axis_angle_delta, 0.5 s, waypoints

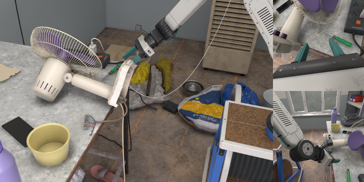R 7 -699 110, 39 -67 -63, -86 -51 1, 64. Camera 1126 -313 796, -78 -24 -58, -30 95 1

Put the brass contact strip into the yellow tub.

position: 4.2 -8.9 -6.9; rotation: 0.40 0.10 -0.91 9.8
